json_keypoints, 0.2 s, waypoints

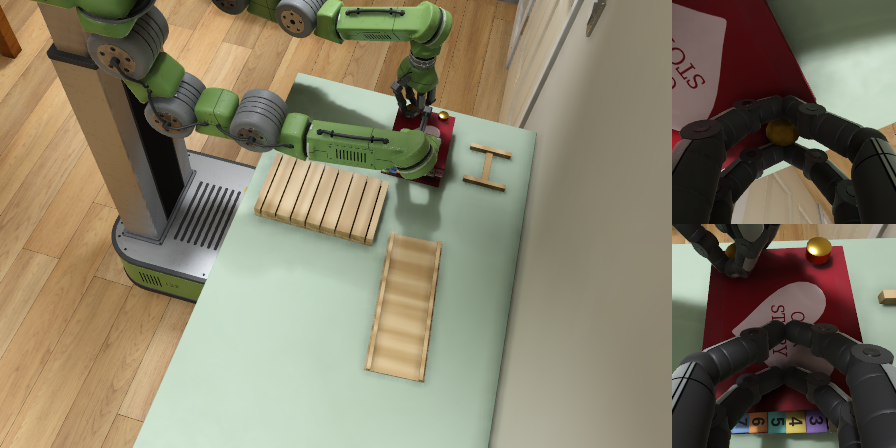R 633 -8 73, 3 71 -70, 100 -3 2, 0, tips 19 -5 146, 18 8 146, -18 6 145, -18 -7 145. L 592 106 63, 1 0 -100, -86 51 0, 0, tips 19 3 145, 18 -6 146, -18 -5 146, -18 5 146. Base. Camera 627 -961 1219, -9 51 -85, 96 26 6
{"right": {"points": [628.7, -92.6, 157.5, 622.6, -7.2, 72.7, 642.6, -7.8, 73.1], "thumb": [18.6, -5.0, 146.1], "index": [18.4, 8.0, 146.2], "middle": [-18.4, 5.7, 145.0], "ring": [-18.4, -7.3, 144.9]}, "left": {"points": [591.2, 105.5, 182.6, 583.3, 110.8, 62.6, 600.5, 100.6, 62.6], "thumb": [19.0, 3.4, 145.4], "index": [18.4, -5.9, 146.5], "middle": [-18.4, -4.6, 145.6], "ring": [-18.4, 4.9, 145.7]}, "base": [0.0, 0.0, 0.000]}

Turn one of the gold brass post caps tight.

{"right": {"points": [627.6, -92.0, 142.7, 619.9, -6.9, 57.8, 639.9, -7.4, 57.8], "thumb": [18.6, -2.3, 144.9], "index": [18.4, 4.7, 144.3], "middle": [-18.4, 1.8, 144.6], "ring": [-18.4, -3.4, 144.6]}, "left": {"points": [592.3, 105.8, 181.9, 587.6, 114.2, 61.9, 598.1, 97.2, 61.9], "thumb": [18.7, -18.4, 131.5], "index": [18.4, 28.7, 123.0], "middle": [-18.4, 27.7, 123.2], "ring": [-18.4, -27.3, 123.5]}, "base": [-0.1, 0.0, 0.000]}
